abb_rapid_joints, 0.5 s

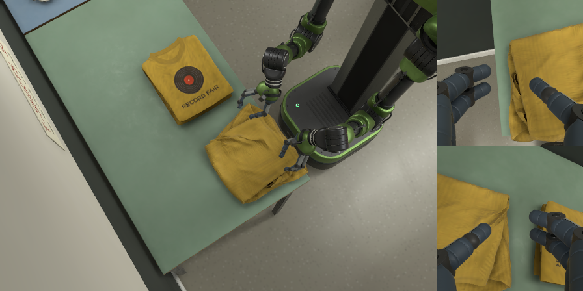R joints -21 15 121 21 -98 82, 604 -23 1045, 74 -5 -67, 26 -90 35, 43, tips 0 -31 145, 12 30 146, -12 30 147. L joints 8 12 125 41 -108 75, 592 221 1037, 67 6 -74, -18 -95 -24, 44, tips 0 31 146, 12 -30 147, -12 -30 147. Torso joints 610. Base. Camera 1030 483 2715, -15 -25 -96, -84 54 -1
T_ROB_R: MoveAbsJ [-21.1,15.2,120.7,21.3,-97.6,81.7], vmax, fine, tool0;
T_ROB_R: g_MoveTo 43.3;
T_ROB_R: Set_thumb [0.0,-30.7,145.4];
T_ROB_R: Set_index [11.5,29.6,146.4];
T_ROB_R: Set_middle [-11.5,29.8,146.6];
T_ROB_L: MoveAbsJ [8.3,12.2,125.3,41.0,-108.5,75.0], vmax, fine, tool0;
T_ROB_L: g_MoveTo 43.8;
T_ROB_L: Set_thumb [0.0,31.1,145.9];
T_ROB_L: Set_index [11.5,-29.8,146.9];
T_ROB_L: Set_middle [-11.5,-29.9,147.0];
Set_torso [609.8];
Set_base [0.0,0.0,0.0];

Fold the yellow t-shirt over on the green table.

T_ROB_R: MoveAbsJ [-22.5,9.2,133.9,26.4,-95.0,103.6], vmax, fine, tool0;
T_ROB_R: g_MoveTo 43.4;
T_ROB_R: Set_thumb [0.0,-30.8,145.4];
T_ROB_R: Set_index [11.5,29.8,146.5];
T_ROB_R: Set_middle [-11.5,29.4,146.5];
T_ROB_L: MoveAbsJ [10.9,6.3,137.6,51.0,-107.5,89.5], vmax, fine, tool0;
T_ROB_L: g_MoveTo 44.0;
T_ROB_L: Set_thumb [0.0,31.2,145.9];
T_ROB_L: Set_index [11.5,-30.0,146.9];
T_ROB_L: Set_middle [-11.5,-30.0,147.0];
Set_base [0.1,0.0,0.0];
